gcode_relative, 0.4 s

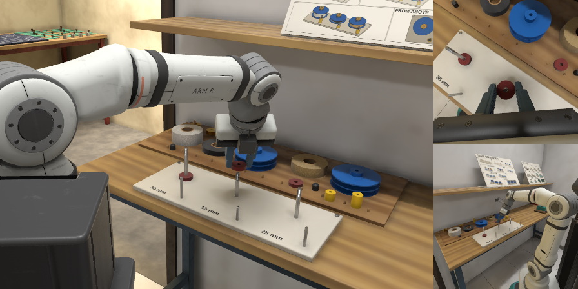R 355 -247 89, 47 0 -88, 1 -100 0, 32. Base. Camera -397 -123 438, 92 -9 -38, -9 -100 3

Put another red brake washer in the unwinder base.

G91 G1 X-1.1 Y0.5 Z-3.9 A0.0 B0.0 C0.0 S21.7
